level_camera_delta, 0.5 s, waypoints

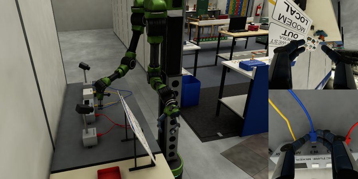R -312 847 1487, -8 100 -2, 23 0 -97, 15, tips 0 -16 144, 12 16 146, -12 15 147. L 148 670 904, -36 58 -73, 90 0 -44, 44, tips 0 31 145, 12 -30 146, -12 -30 147. Base. Camera 899, -1 42 91, 100 3 0

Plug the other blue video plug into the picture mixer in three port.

R495500499500502501486t500524488i500478491m500477490 L501500501500500500501t500501500i500500500m500500500 B500500500
